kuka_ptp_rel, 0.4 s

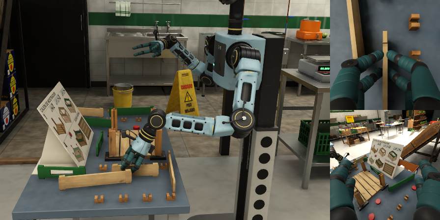R joints -12 37 42 127 -75 69 -124, 438 -302 376, 69 70 -16, 70 -71 -7, 112, tips 19 -66 131, 19 66 131, -19 66 131, -19 -66 131. L joints 8 40 -10 95 -144 67 -79, 542 369 41, 49 -1 -87, -1 -100 0, 2, tips 19 9 129, 19 -9 130, -19 -9 130, -19 9 130. Torso joints 761. Base. Camera 562 1614 665, -12 -95 -30, -99 12 2

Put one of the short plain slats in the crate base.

L: PTP_REL {A1 0.27, A2 0.89, A3 0.58, A4 1.82, A5 0.73, A6 1.90, A7 0.62}
L: GRIP(0.0)
L: SET_thumb({thumb_x 0.0, thumb_y 0.9, thumb_z 1.1})
L: SET_index({index_x 0.0, index_y -1.3, index_z 1.0})
L: SET_middle({middle_x 0.0, middle_y -1.3, middle_z 1.0})
L: SET_ring({ring_x 0.0, ring_y 1.0, ring_z 1.0})
